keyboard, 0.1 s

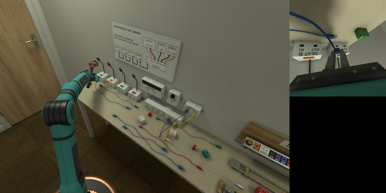R -428 788 1129, 5 69 72, -100 0 8, 15. Base. Camera 880, 3 65 76, 100 -5 0

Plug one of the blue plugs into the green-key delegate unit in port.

> a6 f4 w3 e4 x15
